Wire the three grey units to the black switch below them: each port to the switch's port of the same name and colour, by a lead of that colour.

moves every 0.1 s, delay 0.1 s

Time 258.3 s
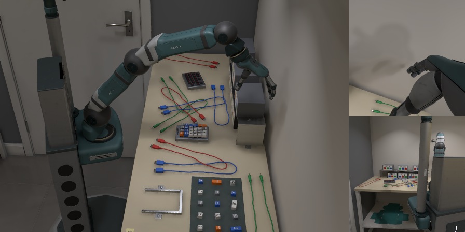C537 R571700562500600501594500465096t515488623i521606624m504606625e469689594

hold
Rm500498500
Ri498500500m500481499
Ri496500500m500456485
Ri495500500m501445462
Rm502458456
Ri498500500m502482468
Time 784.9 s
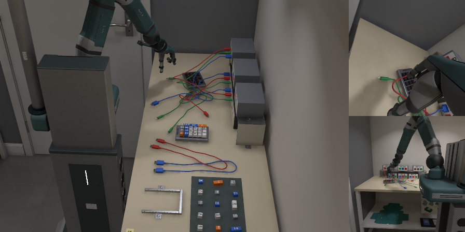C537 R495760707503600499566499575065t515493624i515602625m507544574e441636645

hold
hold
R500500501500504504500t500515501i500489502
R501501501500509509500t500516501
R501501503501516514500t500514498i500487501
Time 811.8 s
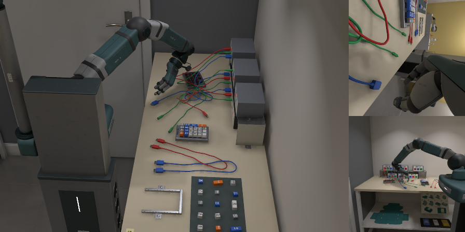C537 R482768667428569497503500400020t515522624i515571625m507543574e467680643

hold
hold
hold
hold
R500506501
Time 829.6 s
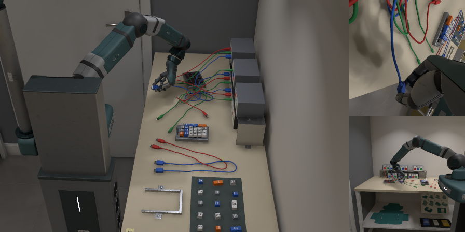C537 R482769678419559497536546419006t515532624i516561626m506545563e464676643

R511484516525477500500t501512497i501488496
R513484517523477499500
R515483518522476498500t501511497i502489496
R516483519521475496500i502489497
R516483519521474495500
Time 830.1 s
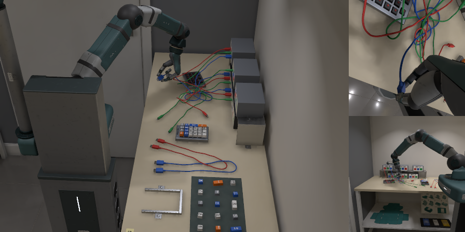C537 R488761686423563489562571466006t515532624i515561625m506545563e460666638

R515483519519473494500t501513496i502487496
R514484518518473493500t501516495i502484494
R513485517516475492500t501513496i502486495
R510487514512480492500t501511497i502489497
R507490511508485494500
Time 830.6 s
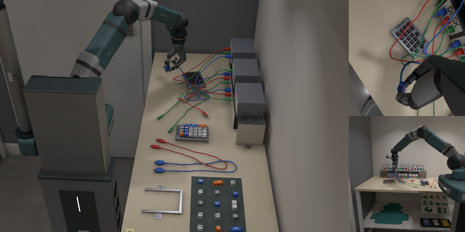C537 R496754695439576478574565520006t515532624i515561626m506545563e456659635

R504495506504492497500
R501498502502497498500t501510497
R500500500
hold
hold
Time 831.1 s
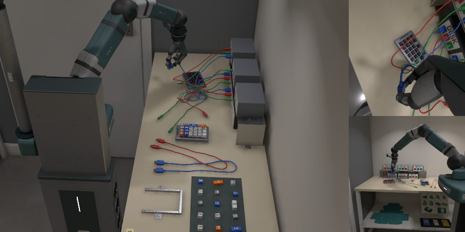C537 R498752697445580477574560531006t515532624i516562626m506545563e455657634

hold
hold
R500501499
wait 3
B497500500
B487500500
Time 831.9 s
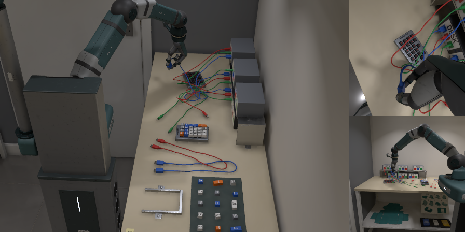C537 R498752697445580477574560531006t515532624i516562626m506545563e455658634

B473500500
R500498498500500500500 B458500500
B447500499
B439500499
B436500500
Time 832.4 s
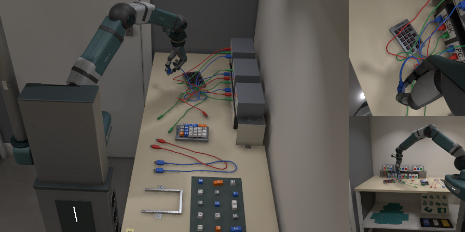C537 R497752679444580477574560531006t515532624i516562626m506545563e454658612

B436500500
B441500500
B449500500
B460500500
B472500500
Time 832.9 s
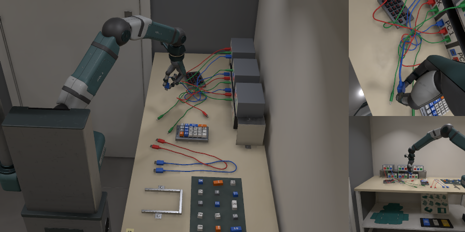C537 R495752650444580477574560531006t515532624i516562626m506545563e453658588

hold
hold
hold
hold
hold
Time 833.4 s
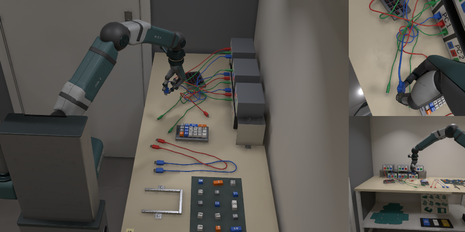C537 R495752644444580477574560531006t515532624i516562626m506545563e452658581

hold
hold
hold
hold
R503499503503495498500
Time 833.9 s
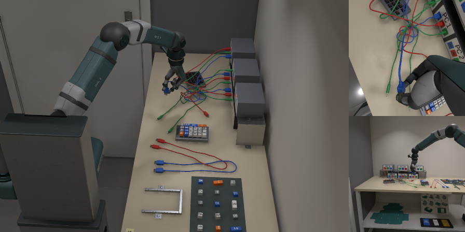C537 R495752644444580477574560531006t515532624i516562626m506545563e452658581

R508498506505490495500
R512496509508485492500
R515495511510481489500
R517494513511477486500t501511497i501487496
R518493513511476484500
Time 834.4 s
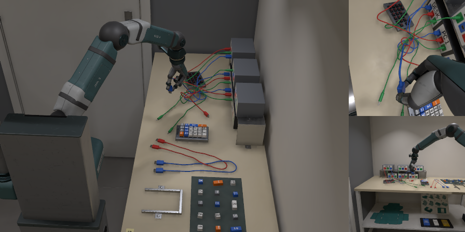C537 R501751648461589476570546554006t515532624i516562626m506545563e451656579

R518494513510476482500t501514496i502485495
R518495513509476481500t502516495i503482494
R517495513508477480500t502518494i503480492
R517496513507478479500t502520493i504478491
R518496514506478478500t502523492i504476490
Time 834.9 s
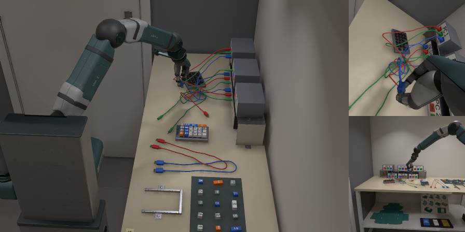C537 R511749654497598481552518583006t515532624i515561626m506545563e449653577

R520497515505479477500
R525499517504481476500
R531500520503483476500t504523491
R537501523502485476500
R539502525502488477500
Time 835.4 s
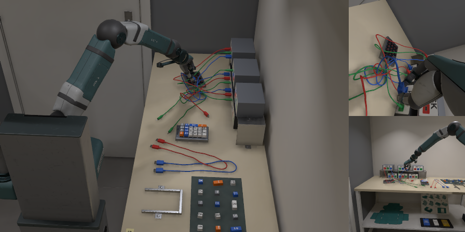C537 R524747663541591495522496598005t513533624i518561626m506545563e451655578

R541503525501489478500
R541504524500491479500
R542507519500494483500t506522492
R540510513500498488500
R534510506
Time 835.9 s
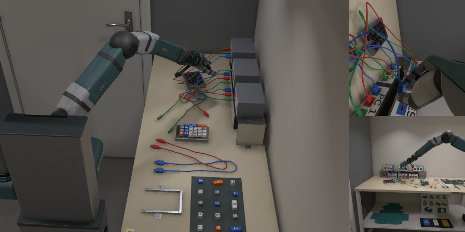C537 R549749676572569506501491600005t514533624i518561626m506545563e462673586

R525509501501502498500
R514505499t505519493i500480492
Rt505517494i500482493
Rt504510497i500489496m500501499
Ri501490497
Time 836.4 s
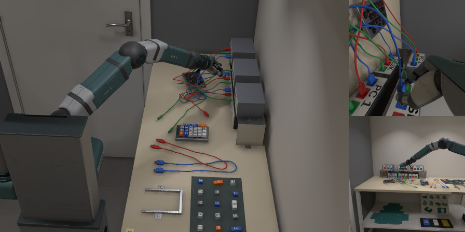C537 R558752677575566505502491600006t517532624i515561626m506545563e465679587

Rt501511497
Rt500511497
R502500500497499500500
R506500501492497500500
R510501501489497501500
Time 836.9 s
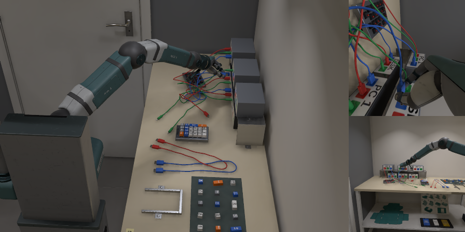C537 R558751677575566504501492600007t517532624i515561626m506546562e465679587

R512501501490497501500
R510500500494498501500t500513496i502487495m500499501
R505500500497499500500t500515495i503484494
Rt500513496i502486495
Rt500511497i502489497
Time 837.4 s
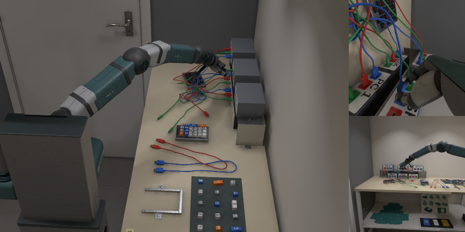C537 R562752677574567498497506600006t517532624i516561625m506545563e468686589

hold
R501500500502501500500
R502500499504503500500t500511497
R503500499505503501500
R504499499
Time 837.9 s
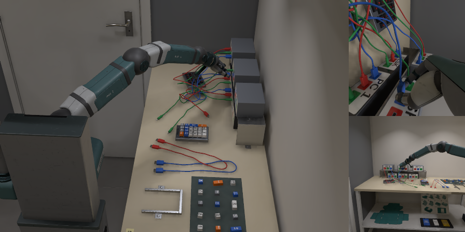C537 R562752677574567499499503600006t516532624i516561626m506545563e468686589

R504500500501501500500
R504500500
R503500499
R504500499
Rt501513496i502486495
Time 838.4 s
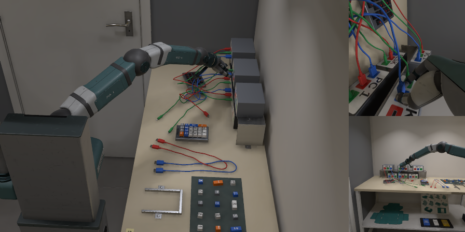C537 R564752676574567499501500600006t516532624i516561626m506545563e469687588

R503501499t501515495i502484494
R502500499500500500500t501518494i503482493
Rt501520493i503480493
Rt501522492i503478491
Rt502530488i505471487
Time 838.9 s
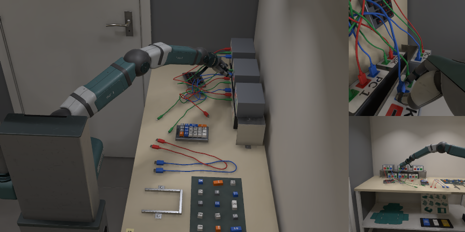C537 R565752676574568499501501600006t516532624i516561625m506545563e469687588

Ri506470486
R503501499
R505501498500501500500t502527489i506471487
R507501498t502525489i505473488
R508501497t501524491i505475490
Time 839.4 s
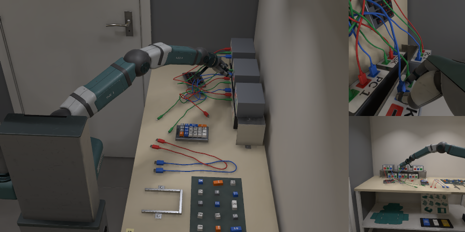C537 R565752676574568499501501600005t516533624i515561625m506545563e469688588

R507501497t501522491i505476490
Rt500522492
Rt500521492
R507501497
hold
